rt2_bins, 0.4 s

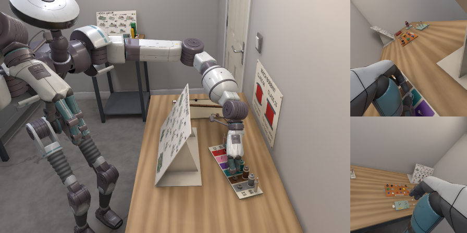R 637 -292 1269, 0 0 -100, 100 0 0, 119, tips 21 -14 152, 30 130 154, 6 130 155. L 834 249 825, 4 -5 -100, -62 78 -6, 3, tips 24 -41 133, 27 -74 135, 8 -55 83. Base. Camera 1231 -547 1643, -56 64 -53, 77 64 -4

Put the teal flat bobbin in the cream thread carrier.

0 128 128 128 128 128 128 0 128 128 128 128 128 128 128 128 128 128 128 121 128 128 128 255 128 128 128 128 128 128 128 128 128 128 128 128
